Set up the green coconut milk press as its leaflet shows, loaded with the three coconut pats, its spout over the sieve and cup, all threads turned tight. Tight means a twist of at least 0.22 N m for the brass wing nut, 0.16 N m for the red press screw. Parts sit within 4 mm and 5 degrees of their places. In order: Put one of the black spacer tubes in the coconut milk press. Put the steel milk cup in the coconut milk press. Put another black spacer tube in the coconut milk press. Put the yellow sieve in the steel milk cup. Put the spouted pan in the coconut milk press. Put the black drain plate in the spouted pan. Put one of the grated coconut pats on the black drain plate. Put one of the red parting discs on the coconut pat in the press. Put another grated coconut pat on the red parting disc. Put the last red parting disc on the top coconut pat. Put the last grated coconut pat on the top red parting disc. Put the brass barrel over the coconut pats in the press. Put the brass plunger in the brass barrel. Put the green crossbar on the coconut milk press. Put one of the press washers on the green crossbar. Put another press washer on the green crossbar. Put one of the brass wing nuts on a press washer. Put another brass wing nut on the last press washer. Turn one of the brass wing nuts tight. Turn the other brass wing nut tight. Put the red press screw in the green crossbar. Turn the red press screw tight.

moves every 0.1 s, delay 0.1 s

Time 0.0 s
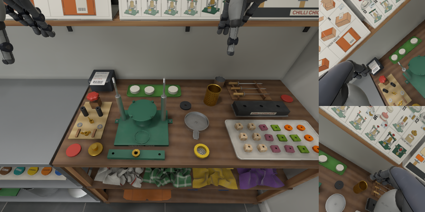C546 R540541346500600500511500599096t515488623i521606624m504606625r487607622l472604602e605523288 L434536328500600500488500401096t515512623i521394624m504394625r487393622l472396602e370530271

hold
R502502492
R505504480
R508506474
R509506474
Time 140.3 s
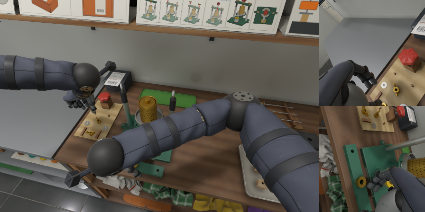C546 R480628303540591487471526592044t515517625i523575626m506575625r490540566l478539560e545571310 L428614352501600500584499446031t515476624i523430625m506430625r490460566l478461559e385538298

Rt500501500i500499500m500499500r500500501 L473539510500499500500e490527495
Rt500501500i500501500r500500501 L478540508e493526497
Ri500502500 L484538505e496523499
Rm500501500 L490530503e499515501
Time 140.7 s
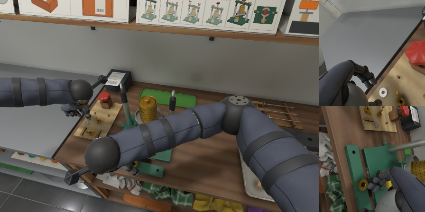C546 R479628303540591487471526592040t515519624i523575625m506574625r490540566l479539559e545572310 L418631356501600499585499447031t515476624i523430625m506430625r490460566l478461559e381549297

L495520502e501508502
L499509500
L501502499
hold
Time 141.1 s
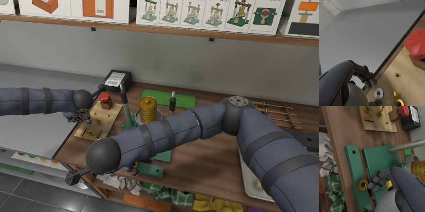C546 R479629303540591487471526592041t515519624i523575625m506575625r490540566l479539559e545572310 L417637356501600500585499447031t515476624i523430625m506430625r490460566l478461559e382552297

hold
R499508499500499500500e499514497
R499515499e501523495
R500515499e501522494
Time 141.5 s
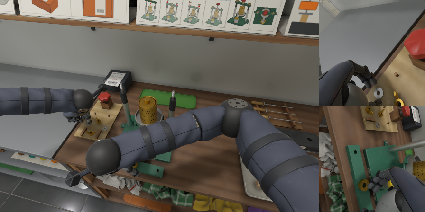C546 R479631303540591487470526592041t515519624i523575625m506575625r490540566l479539559e545577309 L417637356501600500585499447031t515476624i523430625m506430625r490460566l478461559e382552297

R500511500e501515495
R500507500e501509497 L500500500
R501503499500501500500
R505503495500507500500
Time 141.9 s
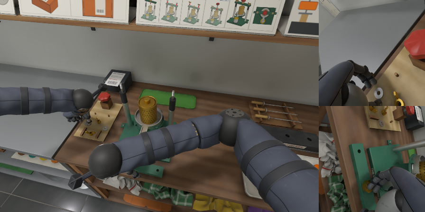C546 R479634303540591488471525592040t515519624i523573625m506574625r490540566l479539559e545581308 L417637356501600500585500447031t515476624i523430625m506430625r490460566l478461559e382552298

R509503491500513500500i501503501
R512503488499516499500
R515504486499517498500
R516505485498516498500i499495500e500503499
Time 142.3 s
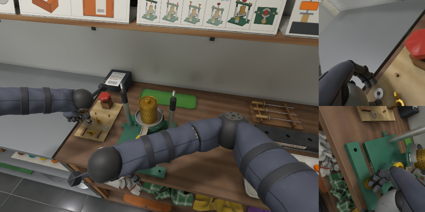C546 R482634299535592481490524597044t515519624i525580626m506575625r490540566l479539559e545584306 L417637356501600500585499447031t515476624i523430625m506430625r490460566l478461559e382552297

R515503485498514499500i498494500e502493503
R511498491500510501500i498491500e504491504
R506492498502507504500i497491500e505491504
R501491504506507508500i498492499e508497502
